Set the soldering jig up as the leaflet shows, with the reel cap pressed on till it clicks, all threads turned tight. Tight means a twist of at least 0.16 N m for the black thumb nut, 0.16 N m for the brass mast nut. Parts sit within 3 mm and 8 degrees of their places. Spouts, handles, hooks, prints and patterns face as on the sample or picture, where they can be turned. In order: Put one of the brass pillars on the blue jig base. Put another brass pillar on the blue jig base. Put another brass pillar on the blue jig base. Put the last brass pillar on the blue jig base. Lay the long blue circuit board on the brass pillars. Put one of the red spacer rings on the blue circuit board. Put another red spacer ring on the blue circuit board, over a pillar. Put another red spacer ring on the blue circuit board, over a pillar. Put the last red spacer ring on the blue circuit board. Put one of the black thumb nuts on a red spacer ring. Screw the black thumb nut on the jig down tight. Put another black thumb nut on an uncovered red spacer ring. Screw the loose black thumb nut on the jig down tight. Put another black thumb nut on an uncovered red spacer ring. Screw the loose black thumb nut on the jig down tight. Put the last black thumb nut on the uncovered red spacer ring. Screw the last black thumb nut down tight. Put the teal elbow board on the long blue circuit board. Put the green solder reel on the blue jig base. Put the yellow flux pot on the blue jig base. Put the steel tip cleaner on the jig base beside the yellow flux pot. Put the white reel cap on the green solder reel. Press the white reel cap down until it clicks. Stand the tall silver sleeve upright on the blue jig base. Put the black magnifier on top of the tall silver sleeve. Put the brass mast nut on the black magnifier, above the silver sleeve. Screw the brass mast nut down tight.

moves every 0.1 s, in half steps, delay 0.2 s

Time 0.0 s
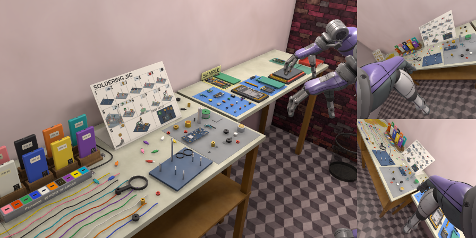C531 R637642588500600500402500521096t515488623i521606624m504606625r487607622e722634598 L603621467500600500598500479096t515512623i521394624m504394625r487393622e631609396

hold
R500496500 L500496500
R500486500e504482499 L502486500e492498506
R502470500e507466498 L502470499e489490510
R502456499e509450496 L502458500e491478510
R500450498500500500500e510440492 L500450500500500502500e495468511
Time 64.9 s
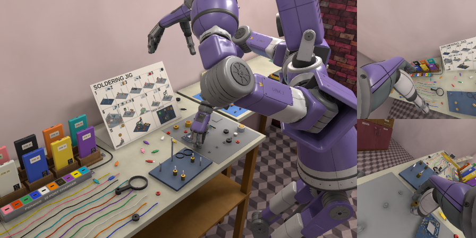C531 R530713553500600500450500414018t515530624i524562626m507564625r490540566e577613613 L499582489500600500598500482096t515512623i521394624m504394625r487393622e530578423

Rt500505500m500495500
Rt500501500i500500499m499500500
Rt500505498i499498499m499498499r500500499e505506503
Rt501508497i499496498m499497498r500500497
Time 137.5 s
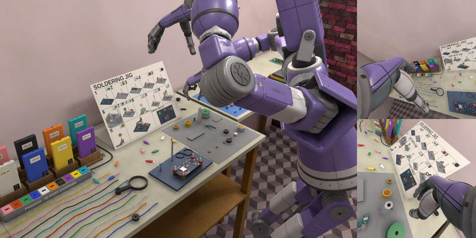C531 R523691624500600499400500507035t515522624i523572625m506572625r490540566e616615622 L499582489500600500598500482096t515512623i521394624m504394625r487393622e530578423

R465522603502532500500
R459524601502532500500
R460532599502532500500
R456534590502530500500
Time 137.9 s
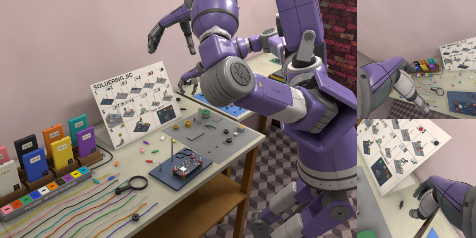C531 R517694643500600499404500528035t515522624i523572625m506572625r490540566e609616622 L499582489500600500598500482096t515512623i521394624m504394625r487393622e530578423

R459538579502526500500
R466540556502520500500
R479536534502514500500
R488522516
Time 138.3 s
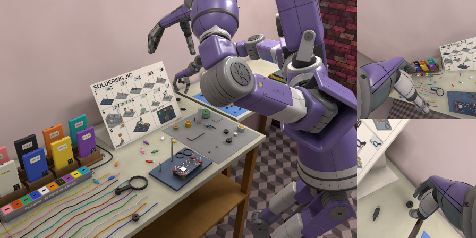C531 R509701661500600499411500546035t515522624i523572625m506572625r490540566e593623619 L498582489500600500598500482096t515512623i521394624m504394625r487393622e530578423

hold
hold
hold
R499512498
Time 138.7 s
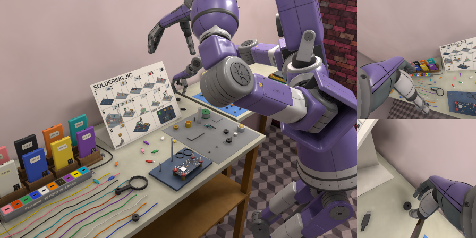C531 R507705664500600500414500550035t515522624i523572625m506572625r490540566e585628615 L499582489500600500598500482096t515512623i521394624m504394625r487393622e530578423

R496524493500502498500
R494534492
R493532494t500504500i500498500m500497500
R499528498t500506500i500492500m500495500
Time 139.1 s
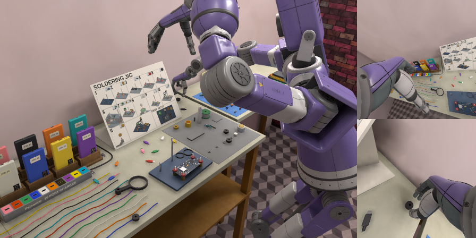C531 R506708663500600500414500551035t515522624i523572625m506572625r490540566e584629614 L499582489500600500598500482096t515512623i521394624m504394625r487393622e530578423

R499524498i500490500m500495500
Rt500505500i500496500m500495500
R498506500t500504500i500496500m500495500
Rt500501500i501500500m500499500
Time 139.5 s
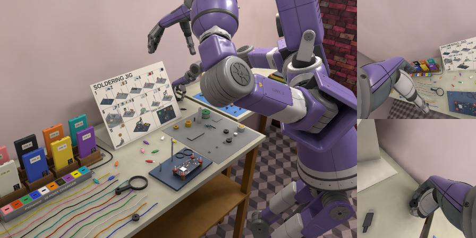C531 R506714662501600500414500551024t515527624i523564625m506567626r490540566e581634611 L499582489500600500598500482096t515512623i521394624m504394625r487393622e530578423

Rt500504499i500497500m500499499r500500499
Rt501508497i499495498m500498498r500500497
Rt501511497i499494498m500496498
Rt501509498r500500497
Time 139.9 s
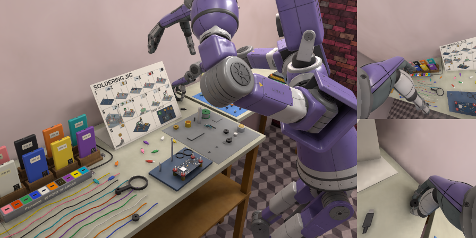C531 R505714662500600500414500551020t515529624i524564626m506564625r490540566e580634611 L499582489500600500598500482096t515512623i521394624m504394625r487393622e530578423

R502490499500498500500t501509498i499492498m500496499r500500497
R504470493
R513454479502492500500r500500497e549446536
R526452451500486500500t502508498i499494499m500498500r500501497e572436542
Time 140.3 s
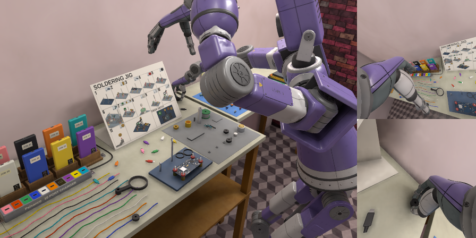C531 R506713662501600500414500550018t515530624i524564625m506562624r490540562e581634611 L498582489500600500598500482096t515512623i521394624m504394625r487393622e530578423

R540454425498480500500e585438541
R543456407498476500500t502509498i499493498m500498499r500501497
R538456400500474500500t502510498i499492498m500497499
R534460393498472500500r500501498
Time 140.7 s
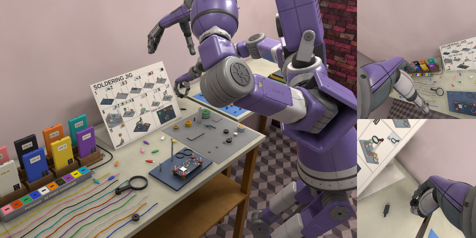C531 R511703651500600501409500541018t515530624i524564626m506562625r490541559e594622619 L498583489500600500598500482096t515512623i521394624m504394625r487393622e530578423

R530464390498472500500t502510497
R527468387498472500500r500501499
R523470388498472500500
R519474385498472500500
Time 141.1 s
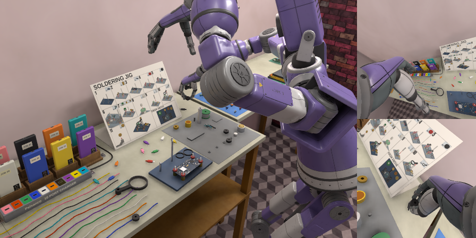C531 R518695630500600501403500523018t515530624i524563626m506562625r490542556e609616622 L498582489500600500598500482096t515512623i521394624m504394625r487393622e530578423

R515476386498472500500
R511480385499472498500
R508482383500470498500
R504486382500470500500
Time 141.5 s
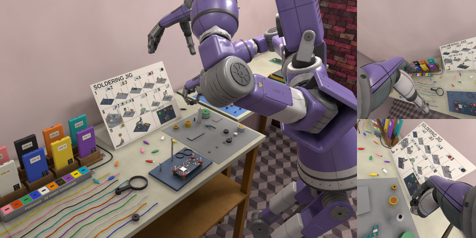C531 R522690606500600500400500504018t515530624i524563626m506562625r490543556e614615622 L499582489500600500598500482096t515512623i521394624m504394625r487393622e530578423

R502488381498472500500e465500500
R499490383498472500500
R495492384500472500500
R493496383498472500500
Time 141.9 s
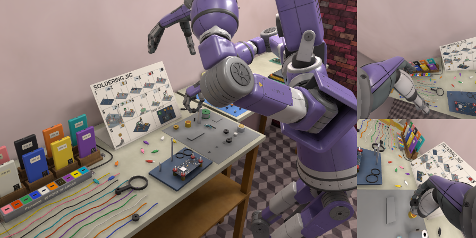C531 R523687582500600501401500483018t515530624i524563626m506562625r490543556e610615622 L499582489500600500598500482096t515512623i521394624m504394625r487393622e530578423

R489498382498472500500
R485500383498472500500
R481504382500472500500e405516469
R476506385500472500500e401514460
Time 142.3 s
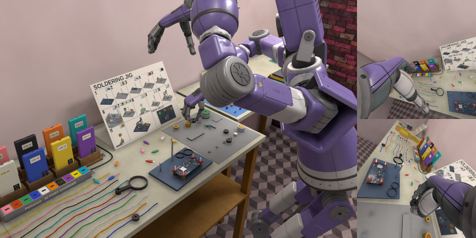C531 R521686558500600500407500464018t515530624i524563626m506562625r490543556e596618620 L499582489500600500598500482096t515512623i521394624m504394625r487393622e530578423

R474510385500472500500e401516450
R470512386498472500500e405518442
R466516391498472500500e411518435
R462522392500472500500e412520428
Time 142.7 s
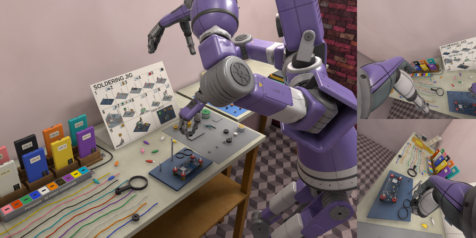C531 R516688535500600501416501446018t515530624i524563626m506562625r490543556e576621612 L499582489500600500598500482096t515512623i521394624m504394625r487393622e530578423

R457524395500472502500e418518421
R455530405500474502500e430516422
R456532419500478502500
R469532449500486500500
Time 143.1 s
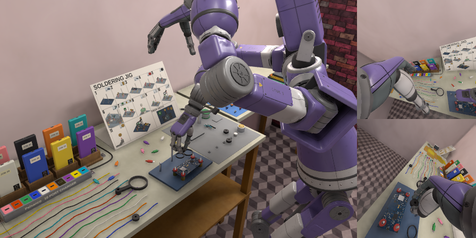C531 R507693510500600501430501429018t515530624i524563626m506562625r490543556e554626593 L498582489500600500598500482096t515512623i521394624m504394625r487393622e530578423

R482528473500492500500t503509498i498491497r500501500
R492518490
hold
hold
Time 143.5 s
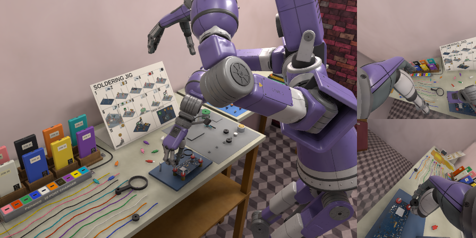C531 R502699503501600501435501424018t516530624i524563626m506562625r490543556e549628586 L498582489500600500598500482096t515512623i521394624m504394625r487393622e530578423

hold
hold
R501504502498500501500
R501510504
R500512502t501510498i499492498
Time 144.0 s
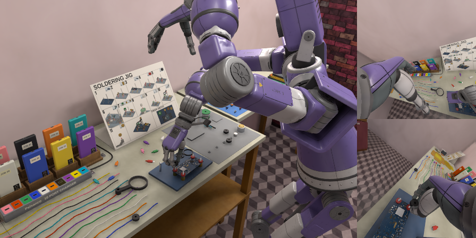C531 R502699503500600501435501424018t516529624i524563625m506561624r490543556e549629585 L499582489500600500598500482096t515512623i521394624m504394625r487393622e530578423

R500512500
R500512500
R500516500
R500500500
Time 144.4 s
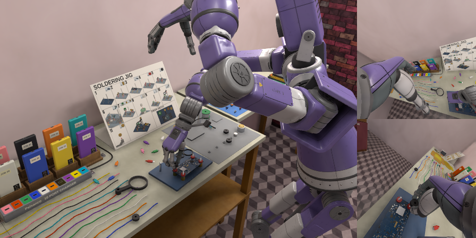C531 R502701503499600499435499424018t516529624i524563626m506561624r490543556e550630586 L499582489500600500598500482096t515512623i521394624m504394625r487393622e530578423

hold
hold
hold
hold
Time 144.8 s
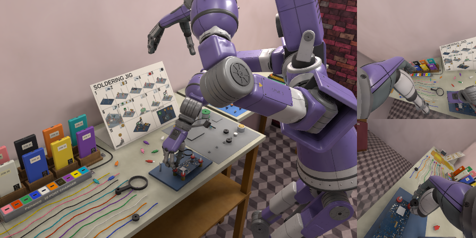C531 R502701503500600500435499424018t516529625i524563626m506561624r490543556e550630586 L498582489500600500598500482096t515512623i521394624m504394625r487393622e530578423

hold
R502490500
R502484500
R500486500
R500494500
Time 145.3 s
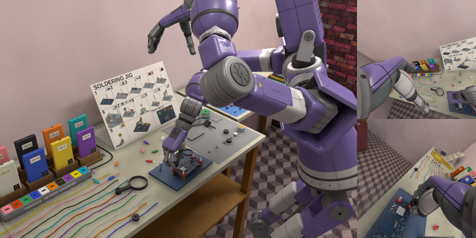C531 R502700503500600500435500424018t516529625i524563626m506561624r490543556e550630586 L498582489500600500598500482096t515512623i521394624m504394625r487393622e530578423

hold
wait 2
R500504500
R500508500
R500512500
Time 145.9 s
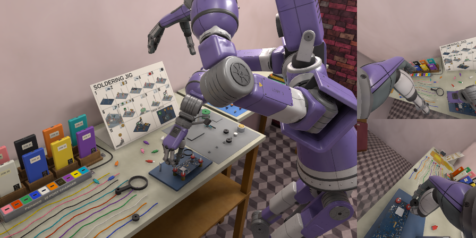C531 R502698503500600500435500424018t516529625i524563626m506561624r490543556e550629586 L499582489500600500598500482096t515512623i521394624m504394625r487393622e530578423

R500512500
R500512500
R500510500
R500510500
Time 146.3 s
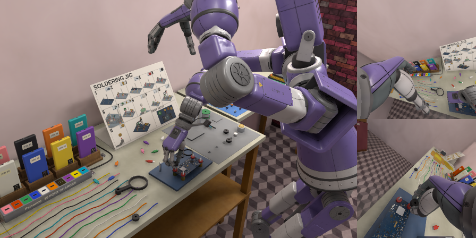C531 R502700503500600500435500424018t516529625i524563626m506561624r490543556e550630586 L498582489500600500598500482096t515512623i521394624m504394625r487393622e530578423

R500510500
R500510500
R500510500
hold
